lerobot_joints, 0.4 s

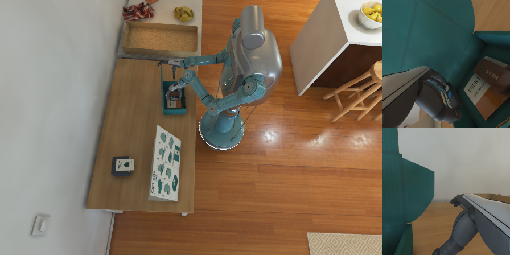R joints 3 5 -5 91 -9 -18 60, 546 -207 83, 62 43 -66, 75 -57 33, 96, tips 15 -32 111, 21 125 112, 4 125 113. L joints 37 -2 -55 85 -18 -97 40, 488 47 121, 1 41 -91, -100 0 -1, 64, tips 15 -6 124, 21 -86 125, 5 -86 126. Torso joints 384. Base. Camera 513 914 1544, -8 -40 -91, -100 7 6
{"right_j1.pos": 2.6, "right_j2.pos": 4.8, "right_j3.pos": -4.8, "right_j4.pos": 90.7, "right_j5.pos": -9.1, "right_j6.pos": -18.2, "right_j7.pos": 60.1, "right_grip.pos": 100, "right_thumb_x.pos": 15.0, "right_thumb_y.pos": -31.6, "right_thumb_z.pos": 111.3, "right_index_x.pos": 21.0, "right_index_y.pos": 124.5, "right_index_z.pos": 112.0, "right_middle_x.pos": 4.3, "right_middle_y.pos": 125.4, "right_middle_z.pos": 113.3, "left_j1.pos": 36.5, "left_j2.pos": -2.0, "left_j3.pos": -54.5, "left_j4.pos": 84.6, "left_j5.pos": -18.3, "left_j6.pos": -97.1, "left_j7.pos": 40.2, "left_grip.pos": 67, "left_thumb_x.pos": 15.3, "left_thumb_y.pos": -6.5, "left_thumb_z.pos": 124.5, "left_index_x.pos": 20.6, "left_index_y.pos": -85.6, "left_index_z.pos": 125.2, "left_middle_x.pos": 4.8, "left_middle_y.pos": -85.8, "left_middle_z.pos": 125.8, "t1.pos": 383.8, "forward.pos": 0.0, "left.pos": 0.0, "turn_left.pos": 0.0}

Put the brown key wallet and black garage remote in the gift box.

{"right_j1.pos": 2.6, "right_j2.pos": 4.6, "right_j3.pos": -4.7, "right_j4.pos": 90.7, "right_j5.pos": -9.4, "right_j6.pos": -18.2, "right_j7.pos": 60.1, "right_grip.pos": 100, "right_thumb_x.pos": 15.3, "right_thumb_y.pos": -31.7, "right_thumb_z.pos": 111.3, "right_index_x.pos": 20.9, "right_index_y.pos": 124.2, "right_index_z.pos": 112.7, "right_middle_x.pos": 4.3, "right_middle_y.pos": 124.7, "right_middle_z.pos": 113.5, "left_j1.pos": 37.0, "left_j2.pos": -0.5, "left_j3.pos": -57.5, "left_j4.pos": 81.5, "left_j5.pos": -16.4, "left_j6.pos": -94.1, "left_j7.pos": 44.2, "left_grip.pos": 51, "left_thumb_x.pos": 15.9, "left_thumb_y.pos": -32.4, "left_thumb_z.pos": 121.5, "left_index_x.pos": 20.3, "left_index_y.pos": -70.0, "left_index_z.pos": 124.2, "left_middle_x.pos": 4.1, "left_middle_y.pos": -74.1, "left_middle_z.pos": 123.5, "t1.pos": 383.9, "forward.pos": 0.1, "left.pos": -0.1, "turn_left.pos": 0.0}
